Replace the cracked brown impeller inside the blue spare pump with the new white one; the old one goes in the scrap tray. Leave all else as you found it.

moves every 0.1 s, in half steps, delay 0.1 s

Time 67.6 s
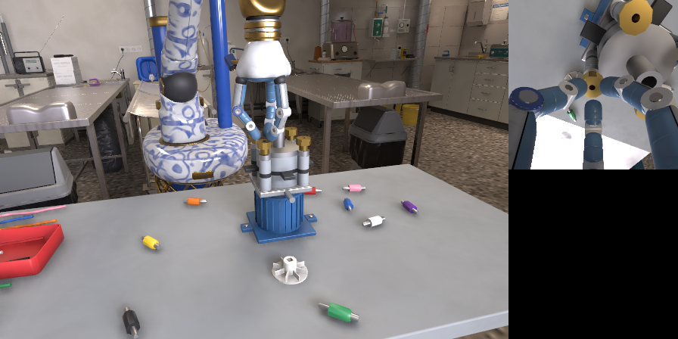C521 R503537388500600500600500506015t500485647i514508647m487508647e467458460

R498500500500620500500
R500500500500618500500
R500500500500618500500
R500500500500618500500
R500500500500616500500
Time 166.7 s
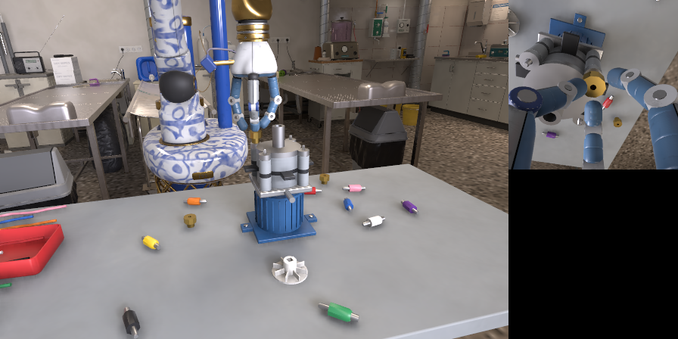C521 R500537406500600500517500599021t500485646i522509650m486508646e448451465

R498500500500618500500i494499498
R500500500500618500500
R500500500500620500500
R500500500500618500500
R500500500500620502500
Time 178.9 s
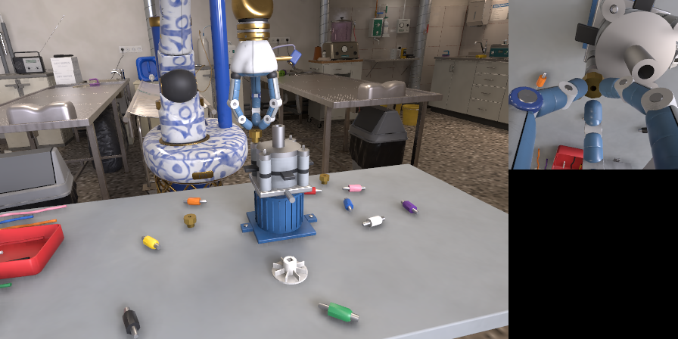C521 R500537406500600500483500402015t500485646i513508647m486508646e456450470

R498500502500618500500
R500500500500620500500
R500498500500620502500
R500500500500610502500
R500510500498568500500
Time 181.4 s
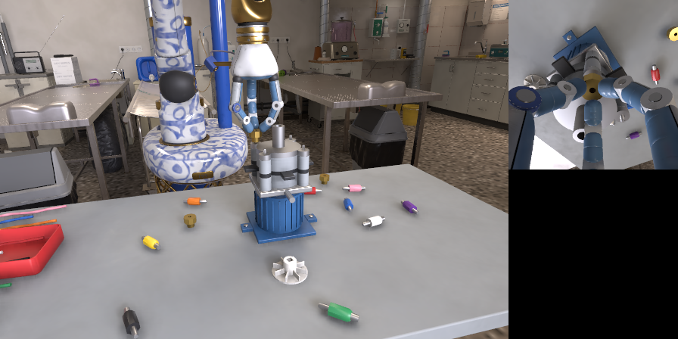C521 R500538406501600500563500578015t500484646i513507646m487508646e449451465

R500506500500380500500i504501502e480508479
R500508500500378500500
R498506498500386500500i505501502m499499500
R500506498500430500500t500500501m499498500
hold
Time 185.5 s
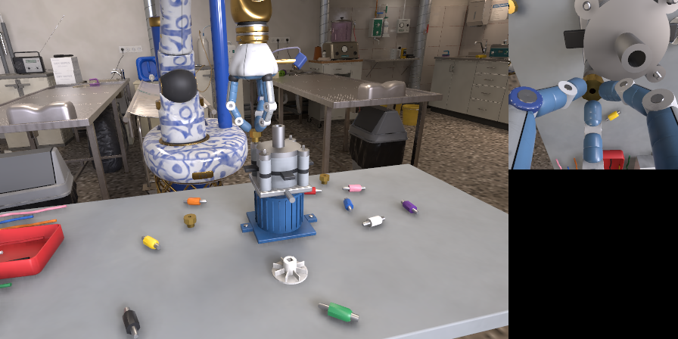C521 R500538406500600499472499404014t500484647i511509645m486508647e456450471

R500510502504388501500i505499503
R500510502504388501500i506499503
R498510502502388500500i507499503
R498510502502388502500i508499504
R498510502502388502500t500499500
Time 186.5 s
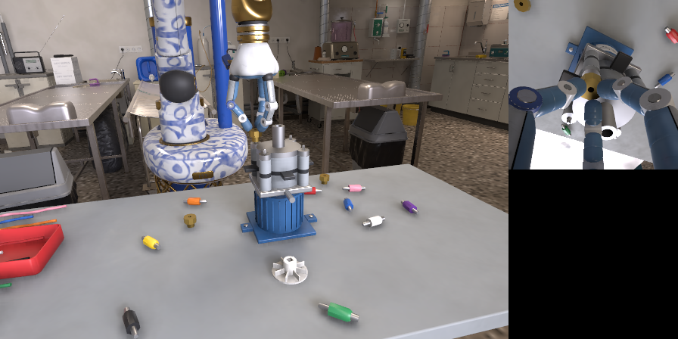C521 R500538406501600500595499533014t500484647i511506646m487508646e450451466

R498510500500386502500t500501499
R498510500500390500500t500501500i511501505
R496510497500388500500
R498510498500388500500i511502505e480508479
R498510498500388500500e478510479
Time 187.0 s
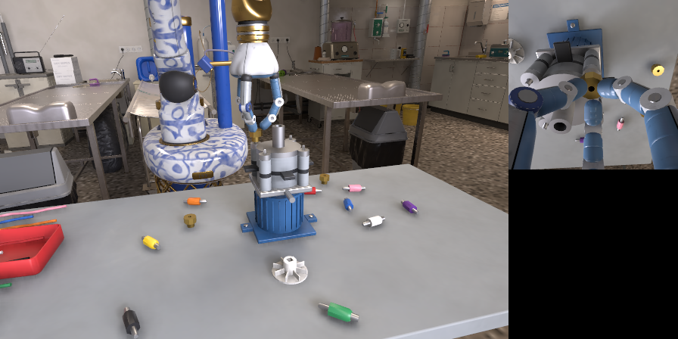C521 R500537407500600500519500598014t500485647i512506646m487508646e446452463

R499510496500396500500i511502505e479510481
R498510498500434500500i511502505
R498512498498474500500i511503505
hold
Ri512503505
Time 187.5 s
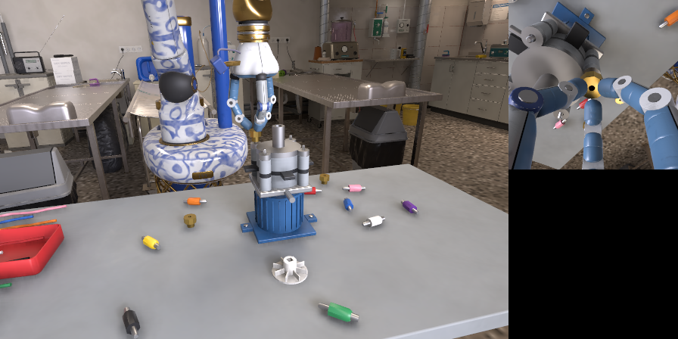C521 R499537407499600500470500595014t500485647i513506646m487508646e443453461

R501510496t500497500i514505504m498501500
R501502496t500492500i520508504m493504500
R499492496500506498500t500491500i522510503m492505500
R496492497500534498500i514507501
R500494500500564500500i496501498
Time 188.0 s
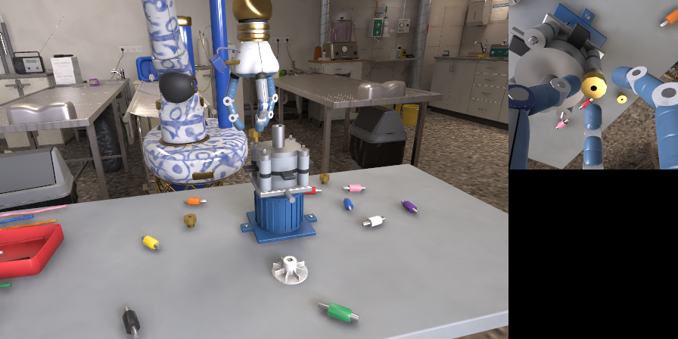C521 R499536406500600500475500597036t500477647i530514650m481511646e443453461

R502498500500576500500i490498497
R500500500500580500500i491497498
R500500502500582500500
R500502500500576500500
R500512500500546500500
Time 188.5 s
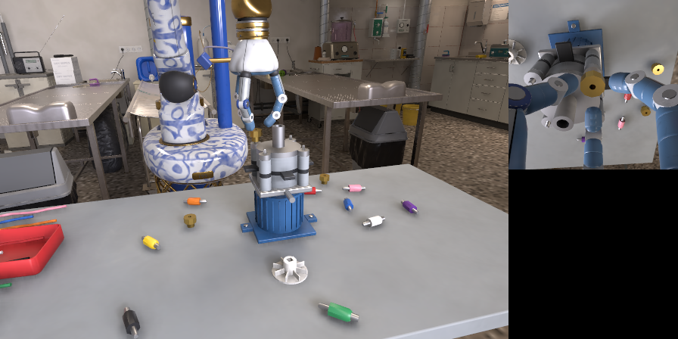C521 R500536406500600500553500585034t500475647i522512647m479513646e447451464

R500522500t500503500i497498500m502499500
R500520500t500509500i492496500m507496500
R500512500t500505500i495497500m504497500
Rt500506500i495497500m504497500
Rt500500499i499499499m504497500
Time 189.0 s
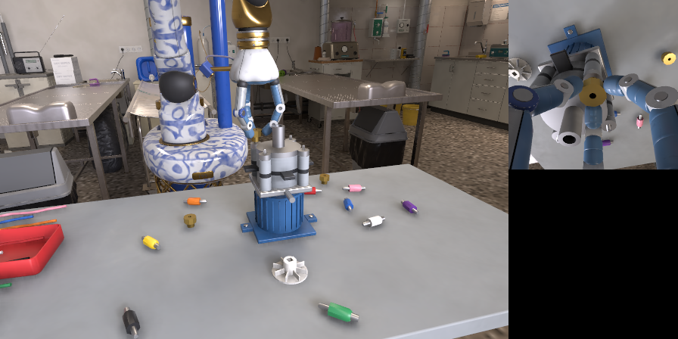C521 R499540406500600500558500582024t500480647i517510647m483510647e448452463

Rt500503499i497498499m501499500
Rt500508496i491495495m507496496
Rt500513495i485491493m512493493
R500500500500494500500t500511495i487492493m511494494
R500500500500460500500i488492494
R500500500500422500500
R500500500500406500500t500511495i488491493m511493494
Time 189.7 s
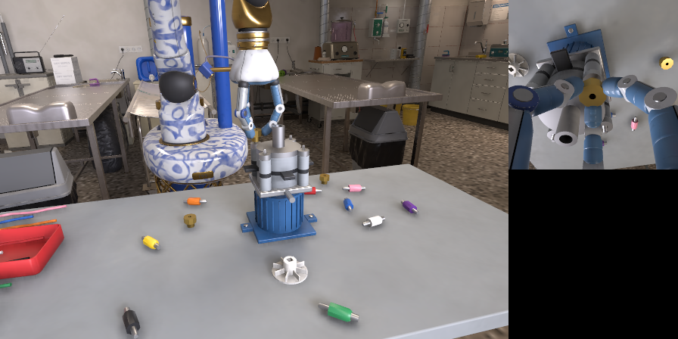C521 R499540406500600500539500592020t500481647i515510647m485509646e446452462

R500500500500402500500t500512495i486490492m513492493
R500500500500402500500t500513494i485489491m514491492
R500498500500408500500t500514494i484489491m515491492
R500496500500444498500
R500494500500480498500
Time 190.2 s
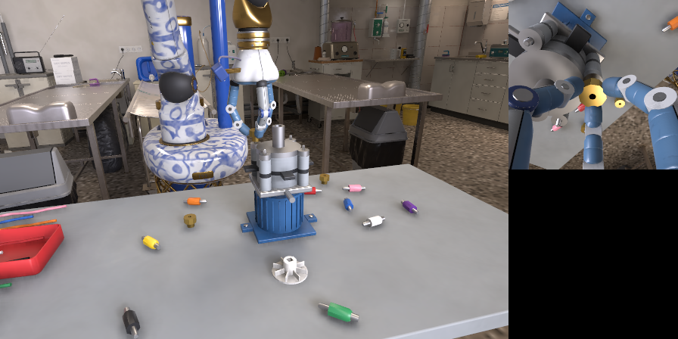C521 R499540406500600500455500589020t500482647i515510647m485509646e442454459

R500494500t500512495i487490492m512492493
Rt500510496i489491494m510493495
hold
hold
R500478500
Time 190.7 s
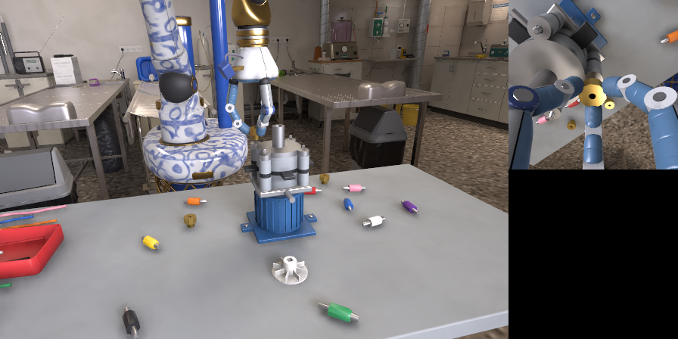C521 R499539406500600500452500588020t500481647i515509647m485509646e442454460

R498456500
R487448501500506500500
R471454502500512502500
R438472505502526500500
R405492507502542500500
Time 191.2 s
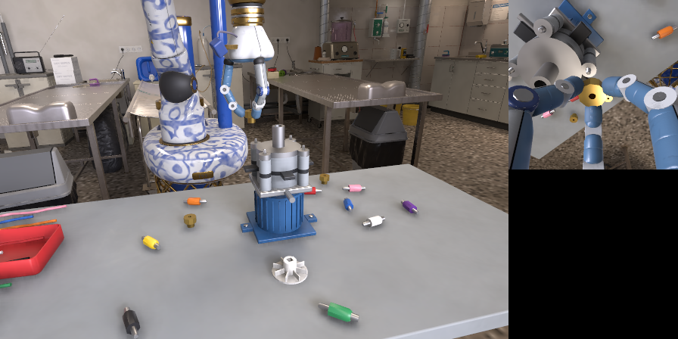C521 R495529407500600500458500591020t500481647i515509647m485509646e441450468

R388512507500552500500t500511495m510492494
R390532508500554502500t500513494i487490492m512491493
R407558507502556502500t500514493i485489491m514491492
R422582504502556502500t500515493m514490492
R436598503500554500500
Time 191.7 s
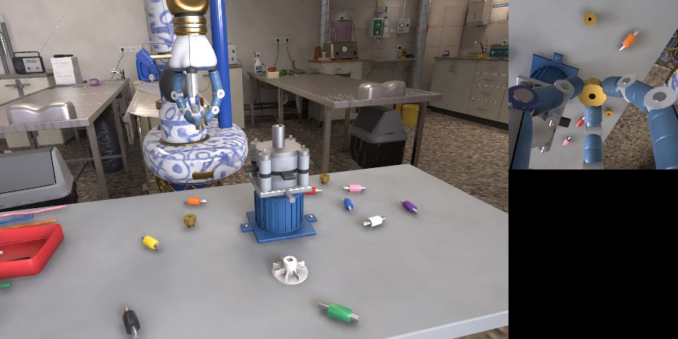C521 R469536408500600500501500600020t500481647i515509646m485509646e439446479

R446604505500550500500
R450608506500550502500
R454604503498548502500
R460594504498542502500e474524450
R469582504500534502500
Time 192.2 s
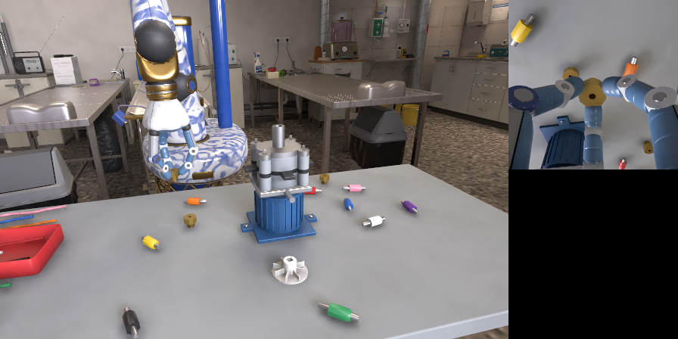C521 R452567409500600500552499585020t500481647i515509647m485509646e431452466

R479564502498522502500
R490552500498510502500
R498542500
R500538500500500500500t500511495i489491494m511492494
R500524500t500504498i496497498m504497498
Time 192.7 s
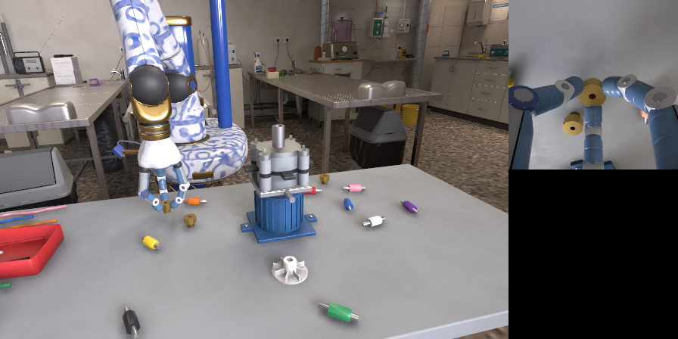C521 R448582409500600500564500577020t500481647i515509647m485509646e429456457

R500510500t500499500i501500500m499500500
Rt500499500i501501500m499501500
Rt500498500i501501500m498501500
Rt500498500i502501500m498501500
Rt500496500i503502500m497502500
Rt500497500
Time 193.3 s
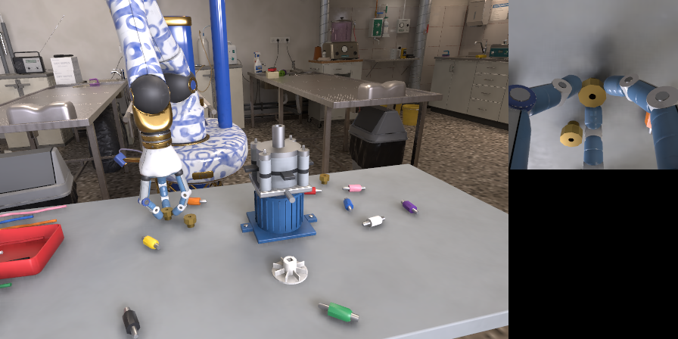C521 R448585410500600500564500577026t500478647i518511647m482510646e429458455

Ri502501500m498501500
R500498500
R500494500m499500500
R500486500
R502466500500502500500
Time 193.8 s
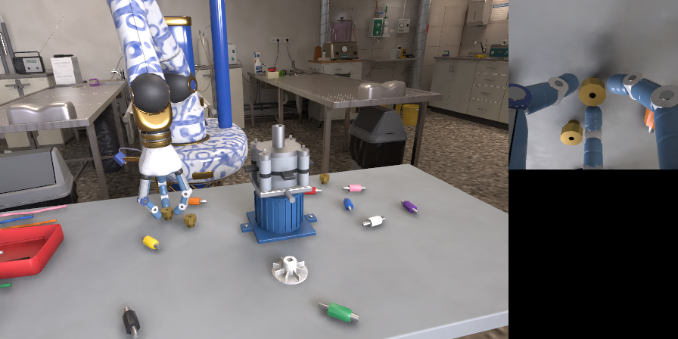C521 R448584409500600500564500577032t500476647i520512647m480512646e429457456

R506446499500504500500i501500499m499501500
R517422497500516500500
R532406494500530500500i501500500
R545396491500538500500
R551392490502544500500
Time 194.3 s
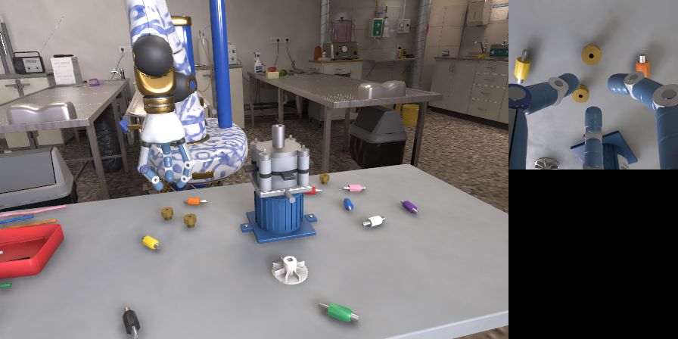C521 R455562408499600499578501563033t500476647i521512646m479512646e435449470

R553392491502546498500
R555394489500548498500
R568402488500550500500
R583418485502550500500
R600442482502552498500
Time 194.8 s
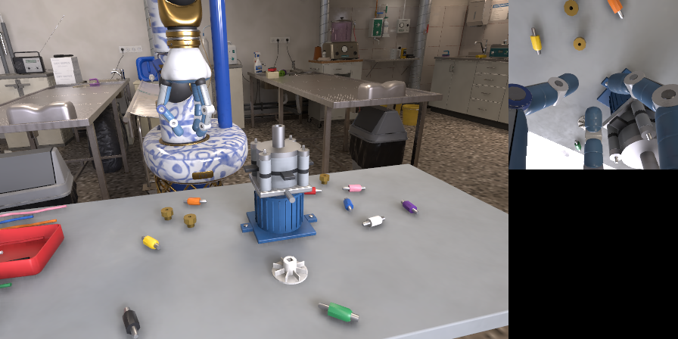C521 R470536406499600499596501527033t500476647i521512647m479513646e441446478

R611468478500550498500
R619486478500548500500
R621494478500546500500
R604500483498540500500
R583508487498532498500
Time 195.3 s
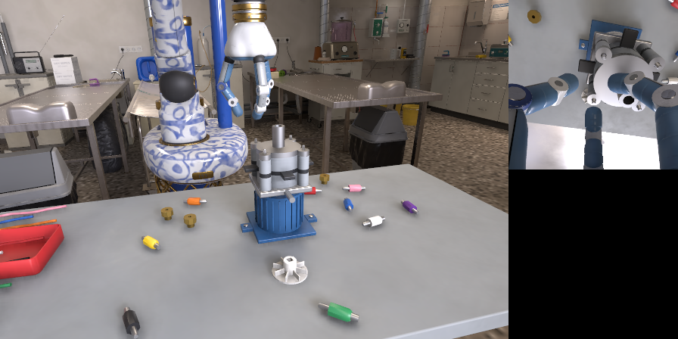C521 R503530400499600500598501479033t500476647i521512647m479513646e451453461

R553522491498520498500
R524538495498510498500
R508544500
R502540500t500504500i497499500m502499500
R500528500500500500500t500506500i495498500m504497500
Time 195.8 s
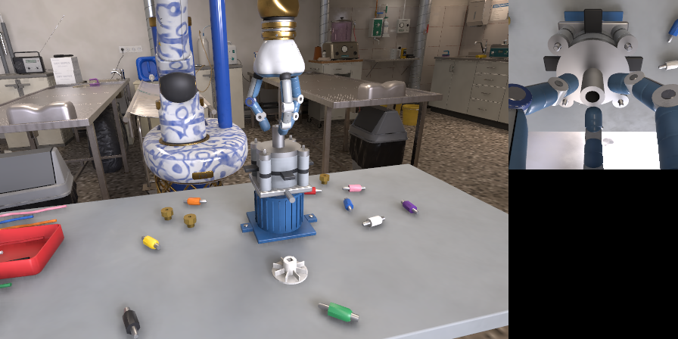C521 R511539399500600500595500469032t500476647i521512647m479512646e456457456

R498514500t500506500i495498500
Rt500506500i495497500m504497500
R500502500t500506500i496497500m504498500
Rt500501499i495497500m504498500
Rt500503498i498499499m502499499
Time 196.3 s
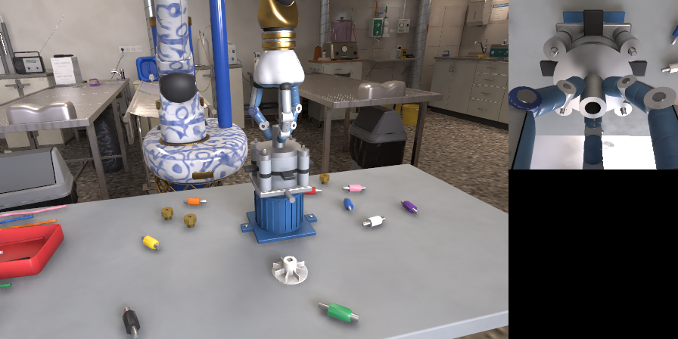C521 R510541399500600500595500469020t500482647i515509647m484509647e456457456

Rt500511495i489493494m511494494
Rt500520491i480488487m520488488
R500496500t500524487i475485482m526485482
R500476500m525485483
R498454498
R486446491
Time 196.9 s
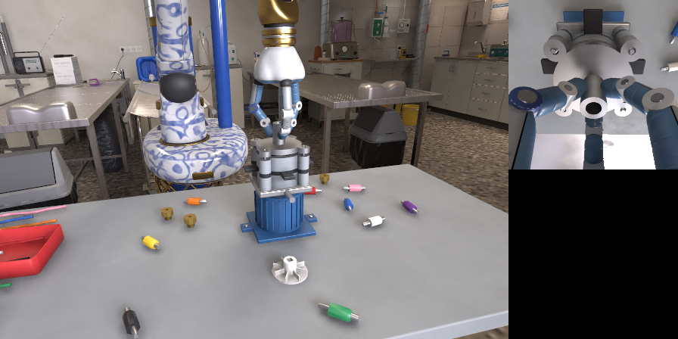C521 R510536399500600500595500469017t500484647i513509646m485509646e456457457

R468452477m524484483
R440474455
R414496435
R403508426
R405514427e462520466
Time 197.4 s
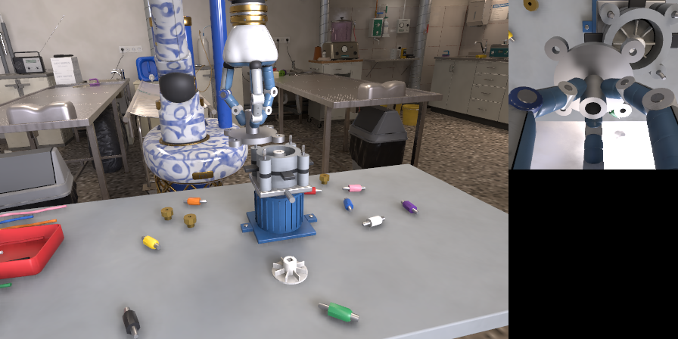C521 R492532385500600500595500469017t500484647i513509646m485509646e449458453

R412538434
R424566443
R447594460
R468610477
R482610488
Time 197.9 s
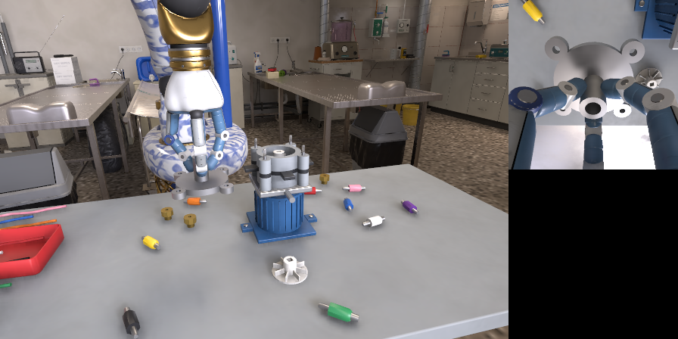C521 R474553372500600501595500469017t500484647i513509646m485509646e442466442

R487598493i476483482
R495574497
R498558500
R500548500
R500544502
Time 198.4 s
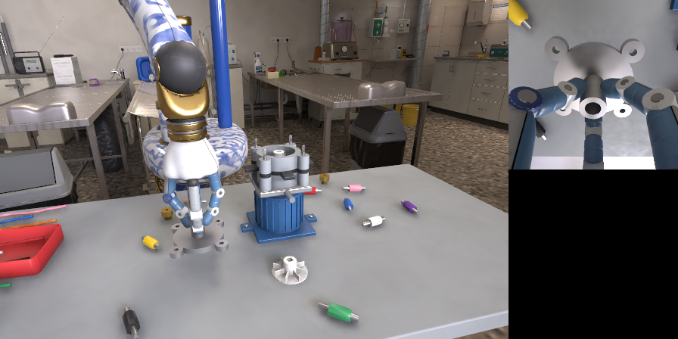C521 R472572370500600500595501469017t500484647i513509646m485509646e442472437

R500540502
R500538502t500517491i482487487m519487488
R502524500t500506498i493495497m507495497
R502508500t500499500i501500500m499500500
Rt500499500i501501500m499501500
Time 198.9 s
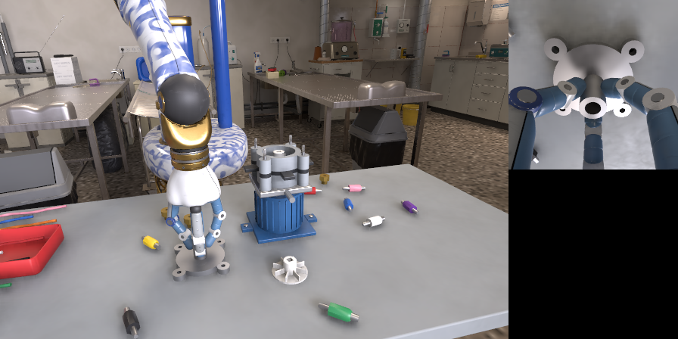C521 R472582370500600500595500469019t500483647i514509647m484509647e443477433

Rt500499499i501501499m499501499
Rt500498499i502501499m499501499
Rt500495500i505502500m496503500
Rt500494499m496503500
Rt500497500m497501501
Rm499500500
